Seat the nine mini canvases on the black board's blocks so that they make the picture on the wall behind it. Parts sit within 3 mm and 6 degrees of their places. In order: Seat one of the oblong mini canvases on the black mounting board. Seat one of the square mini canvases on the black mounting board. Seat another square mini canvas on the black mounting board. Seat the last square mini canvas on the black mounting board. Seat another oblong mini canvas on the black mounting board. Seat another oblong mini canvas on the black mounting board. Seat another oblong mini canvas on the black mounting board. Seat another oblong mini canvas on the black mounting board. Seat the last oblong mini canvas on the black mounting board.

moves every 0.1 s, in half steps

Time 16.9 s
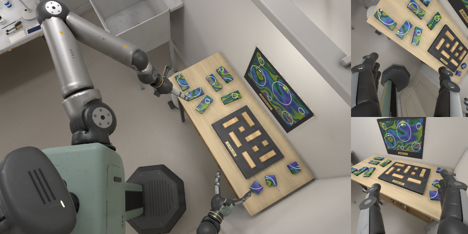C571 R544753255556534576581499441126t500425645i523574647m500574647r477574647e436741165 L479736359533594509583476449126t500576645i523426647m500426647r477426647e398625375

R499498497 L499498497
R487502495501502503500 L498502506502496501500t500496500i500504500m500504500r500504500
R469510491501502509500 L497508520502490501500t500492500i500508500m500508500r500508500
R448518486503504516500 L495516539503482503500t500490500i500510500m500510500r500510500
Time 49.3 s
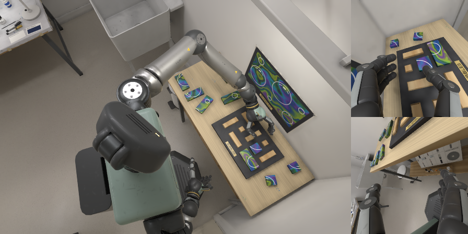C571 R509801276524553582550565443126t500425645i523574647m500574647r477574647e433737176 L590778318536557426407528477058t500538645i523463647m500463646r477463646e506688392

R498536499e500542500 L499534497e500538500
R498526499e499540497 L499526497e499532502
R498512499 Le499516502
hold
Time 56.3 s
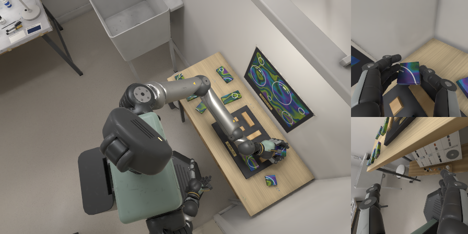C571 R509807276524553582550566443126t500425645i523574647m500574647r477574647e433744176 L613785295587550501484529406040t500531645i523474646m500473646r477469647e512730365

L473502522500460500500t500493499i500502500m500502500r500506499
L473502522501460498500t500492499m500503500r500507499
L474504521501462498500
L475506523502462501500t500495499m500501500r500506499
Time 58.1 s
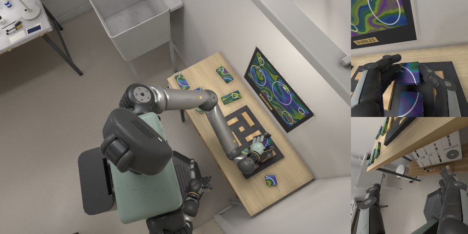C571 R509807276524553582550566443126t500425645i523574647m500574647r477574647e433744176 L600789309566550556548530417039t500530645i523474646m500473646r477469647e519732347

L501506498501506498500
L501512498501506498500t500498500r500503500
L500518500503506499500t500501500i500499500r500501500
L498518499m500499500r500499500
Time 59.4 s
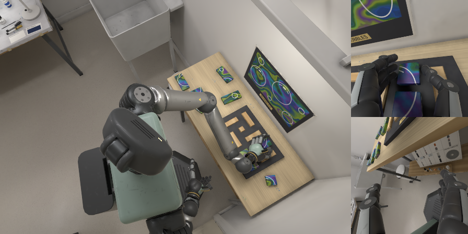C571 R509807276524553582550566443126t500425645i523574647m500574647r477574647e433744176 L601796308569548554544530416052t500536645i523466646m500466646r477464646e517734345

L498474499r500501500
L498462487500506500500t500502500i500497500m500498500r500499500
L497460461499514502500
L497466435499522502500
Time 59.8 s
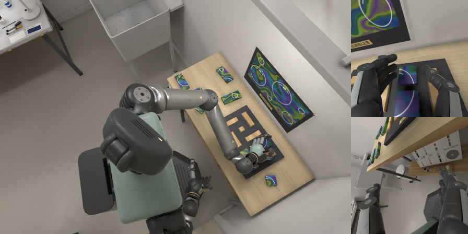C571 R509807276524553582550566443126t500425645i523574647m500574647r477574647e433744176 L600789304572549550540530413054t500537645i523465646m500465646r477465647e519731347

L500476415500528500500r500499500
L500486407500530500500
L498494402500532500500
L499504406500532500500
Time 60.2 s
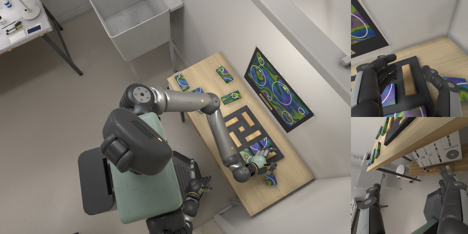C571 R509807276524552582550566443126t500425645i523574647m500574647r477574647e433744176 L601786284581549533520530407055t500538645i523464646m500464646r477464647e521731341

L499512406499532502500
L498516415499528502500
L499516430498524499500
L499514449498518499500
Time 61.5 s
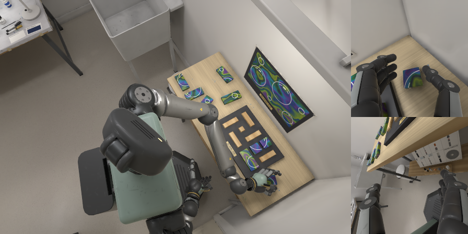C571 R509807276524552582550566443126t500425645i523574647m500574647r477574647e433744176 L601792259586550510493530405055t500538645i523464646m500464646r477464647e518737331

L496534501t500495500i500505500m500505500r500505500e494508492
L498530499
L498522499t500495500i500505500m500505500r500505500
L496514501t500499500i500500501m500500501r500501500
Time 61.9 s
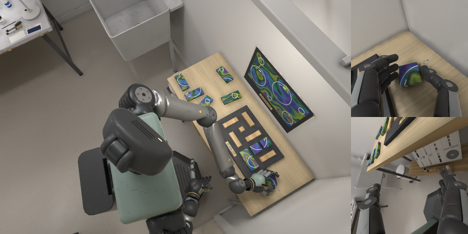C571 R509807276524552582550566443126t500425645i523574647m500574647r477574647e433744176 L601799259586550509493530405047t500533645i523468646m500469646r477469647e517739329

L497504503t500493499i500503500m500503500r500503500
Lt500499500i500501500m500501500r500501500
Lt500496499i500502499m500503499r500502499
Lt500489498i500506499m500506499r500507499
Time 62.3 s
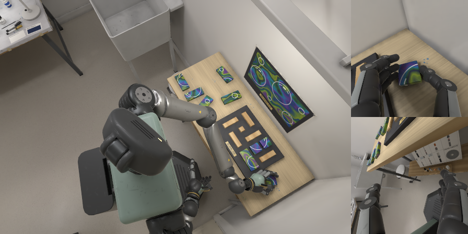C571 R509807276524552582550566443126t500425645i523574647m500574647r477574647e433744176 L601800259586550509493530405043t500531645i523469646m500470647r477469647e516739329

Lt500481494i500509498m500510498r500511498
Lt500481494i500509498m500509498r500513497
L499496502i500508499m500507499r500516497
L499482502t500492498i500502500m500502500r500514497
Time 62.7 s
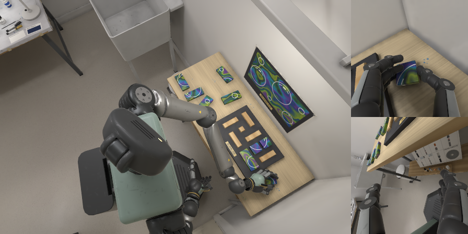C571 R509807276524552582550566443126t500425645i523574647m500574647r477574647e433744176 L601800259586550509493530405026t500524643i523479644m500480644r477466647e516739329

L497466501t500497500i500498501m500498501r500513498
L497456501t500499500i500496501m500496501r500512498
L497458501t500500501i500496501m500496501r500511498
L499474502i500496501m500496501r500509499
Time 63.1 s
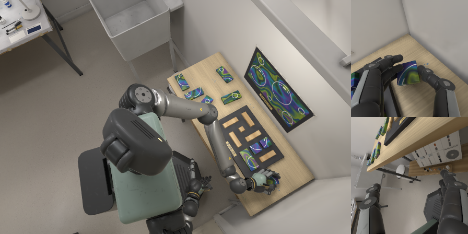C571 R509807276524552582550566443126t500425645i523574647m500574647r477574647e433744176 L601793259586550509493530405030t500526644i523478645m500478645r477467647e518737332

L499490502t500499500
Lt500499500m500498501r500506499
Li500498501
L497496503m500498500
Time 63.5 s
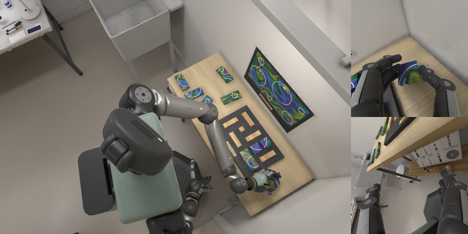C571 R509807276524552582550566443126t500425645i523574647m500574647r477574647e433744176 L601791259586550509493530405036t500529645i523474646m500475647r477469647e518736332

L491488514500506500500t500499499
L486480529500514500500
L479478548498522499500e492482590
L474482563498528499500t500497499r500505499e482478612
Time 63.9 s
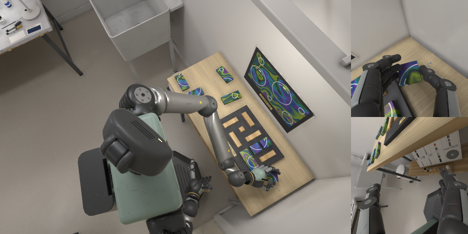C571 R509807276524552582550566443126t500425645i523574647m500574647r477574647e433744176 L598788265586550501484530406039t500530645i523473647m500474646r477470647e518734344

L470484574500534500500t500493499i500502499m500502500r500506499e467476626
L464486579500536500500t500490498i500503499m500504499r500508499e455470630
L466486581500538500500e448460626
L464492581500540500500t500493499i500501500m500501500r500507499e443452616
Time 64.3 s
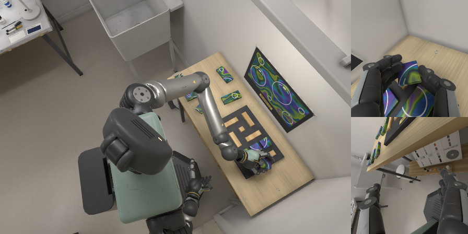C571 R509807276524553582550566443126t500425645i523574647m500574647r477574647e433744176 L591785281584550478460530414034t500528645i523475646m500477646r477469647e509727372

L466494581498538499500t500497499i500499500e441446602
L466498581498538499500t500498500m500498501r500507499e441442590
L466502581500540500500t500499500r500506499e442444577
L466504581500540500500i500498500m500498500e444446565
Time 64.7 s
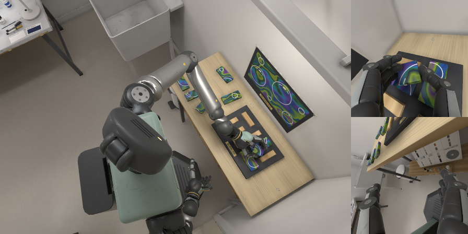C571 R509807276524553582550565443126t500425645i523574647m500574647r477574647e433744176 L585784296576550458440530426035t500529645i523475646m500476646r477469647e496715392

L464508579500538500500e450452553
L466510581500538500500t500498500r500505499
L468512580499540502500
L469512578500538500500t500498499
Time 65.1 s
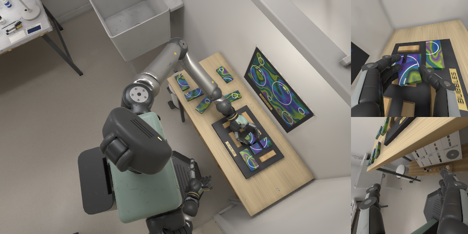C571 R509807276524553582550565443126t500425645i523574647m500574647r477574647e433744176 L576786315559550436419530449038t500530645i523473646m500474646r477470647e486706401

L471514572500534500500
L475512561500530500500t500498499r500504499e495482507
L484506539500522500500t500497499r500506499e506484502
L490504522500512500500t500494499i500502500m500502500r500507499
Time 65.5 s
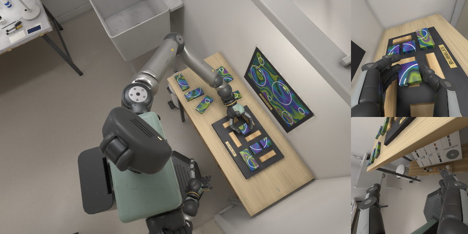C571 R509807276524553582550565443126t500425645i523574647m500574647r477574647e433744176 L571789328545549426411531467038t500530645i523473646m500474646r477470647e484702404

L494502511500506500500t500492499i500503500m500503500r500508499
L496500505502504501500
Lt500494499i500501500m500501500r500507499
Lt500497499i500499500m500499500r500507498
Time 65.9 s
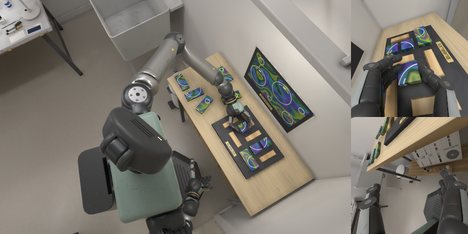C571 R509807276524553582550565443126t500425645i523574647m500574647r477574647e433744176 L570789330541550424409530471034t500528645i523476646m500477646r477469648e484702404

Lt500498499m500498500r500506498
Li500498500
Lt500498499r500505499
Lm500499500
Lt500496499r500506499
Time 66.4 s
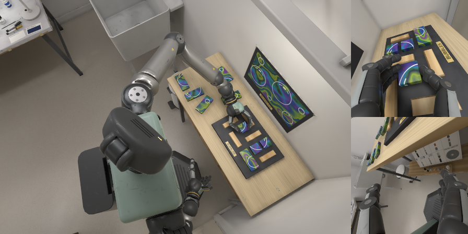C571 R509807276524553582550565443126t500425645i523574647m500574647r477574647e433744176 L570789330541550424409530471038t500530645i523474646m500475646r477470647e484702404

L499498496t500493499i500502500m500501500r500507499
Lt500491499m500503500r500508499
hold
Lt500495499m500501500r500508499
Lt500497499i500499500m500499500r500507499
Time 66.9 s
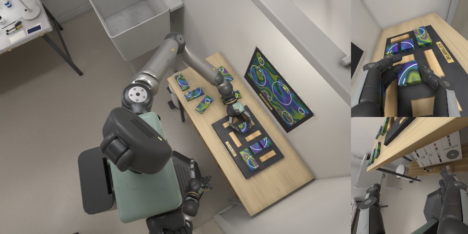C571 R509807276524553582550565443126t500425645i523574647m500574647r477574647e433744176 L570789330541550424409530471033t500528645i523475646m500477646r477469647e484702404

L497504497498500499500t500499499i500498500m500498500
L492512497m500498500r500506498
L492518497t500499500i500499500m500499500r500503499
L496518499t500499500i500501500m500501500r500499500
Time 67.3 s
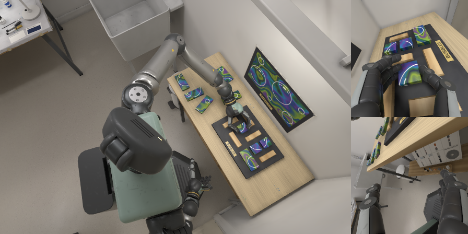C571 R509807276524553582550565443126t500425645i523574647m500574647r477574647e433744176 L569792330541549423409530471037t500530645i523474646m500475646r477470647e484704403

L497518497t500499500i500501500m500501500
L499514497500502500500t500499500i500501500m500500499r500499500
L499510497t500501500i500499500m500499500r500499500
L498506499500500500500i500498500m500498500r500498500
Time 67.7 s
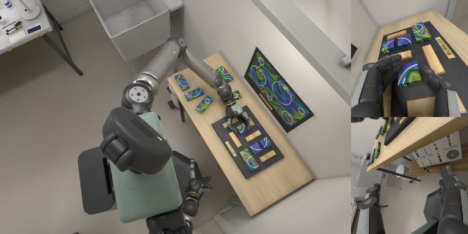C571 R509807276524553582550565443126t500425645i523574647m500574647r477574647e433744176 L569795330540549423409530472037t500530645i523475646m500476646r477468647e485706402

Lt500505500i500494500m500494501r500495500
L498500499t500506500i500493501m500492501
Lt500505500r500498500
Lt500502500m500496500r500501500
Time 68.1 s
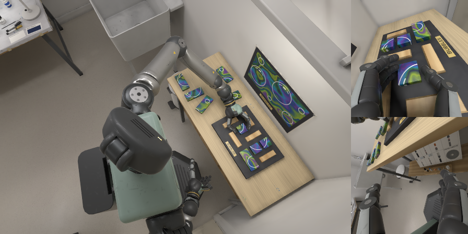C571 R509807276524553582550565443126t500425645i523574647m500574647r477574647e433744176 L569796330540549423409530471048t500535645i523468647m500469647r477464647e485706402

L499498497t500501500i500498500r500502500
L499488497
L499472497m500499500
L486460510499492502500t500503500i500497500m500496500r500498500
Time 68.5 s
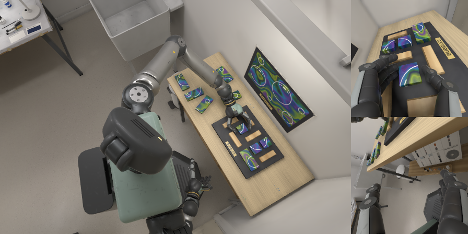C571 R509807276524553582550565443126t500425645i523574647m500574647r477574647e433744176 L569794330541549423409530471051t500535645i523466647m500467647r477465647e484705403

L465460528499482502500t500507500i500493500m500493500r500495500e443468529
L448466547501472503500t500510500i500490500m500490500r500491500
L439478555501468504500t500512500i500489500m500489500r500489500
L433484559501464504500t500512500i500489500m500489500r500489500
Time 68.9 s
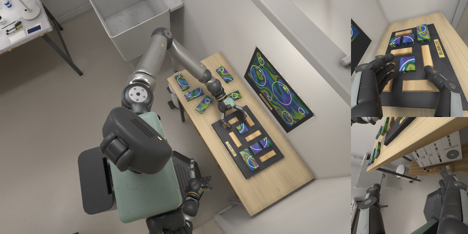C571 R509807276524553582550565443126t500425645i523574647m500574647r477574647e433744176 L560787339553551432415528455069t500544645i523457647m500457647r477457647e468698409

L433488559499464504500t500512500i500489500m500488500r500489500
L435488560499464504500t500512500i500489500m500488500r500489500
L436490556501464504500t500513499i500488499m500488499r500488499
L434492557501464504500t500514499i500488499m500489499r500488499
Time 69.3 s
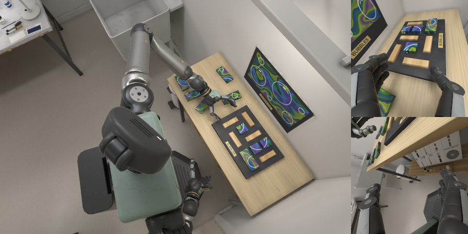C571 R509807276524553582550565443126t500425645i523574647m500574647r477574647e433744176 L546784353568553449430525433097t500557645i523443647m500443647r477443647e447693412

L434494557499464504500t500512500i500488500m500489500r500488500
L436494556499464504500t500509500i500491500m500491500r500491500
L435496558499464504500t500506500
L435500558499464504500t500503500
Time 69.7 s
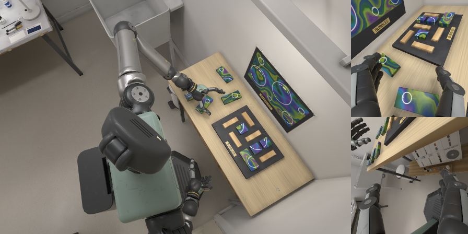C571 R509807276524553582550565443126t500425645i523574647m500574647r477574647e433744176 L532784367578554469450522416121t500569645i523431647m500431646r477431647e431687410

L435502558499462504500
L436502556499464502500
L435504558499464502500
L435506558497462503500
